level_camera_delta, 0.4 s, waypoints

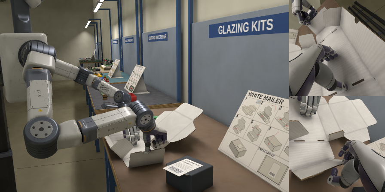R 22 416 1022, 5 100 7, 44 -8 89, 22, tips 20 23 104, 16 76 108, 6 43 74, -10 40 66, -21 39 60. L -97 463 1291, 3 100 -1, -32 2 95, 81, tips 14 1 124, 21 -94 125, 4 -95 126, -12 -96 122, -28 -96 107. Base. Camera 480, -1 18 98, 100 3 0

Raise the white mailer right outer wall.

R492510535501502502503t505495501i500500500m500500499r500500500l500500500 L499524501501502503485t500486501i500500500m500487500r500499500l499500500 B500500500
